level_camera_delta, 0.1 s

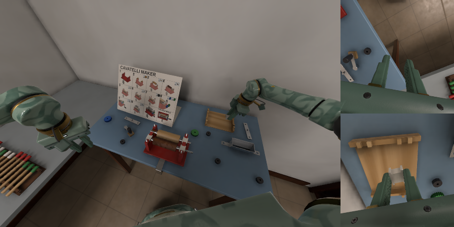R 348 504 433, -17 98 5, -19 2 -98, 23. L -318 393 191, 1 100 1, -87 1 -50, 28. Base. Camera 588, 0 74 67, 100 0 0

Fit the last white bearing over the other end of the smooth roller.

R465494490500456500478 L500500500 B500500500
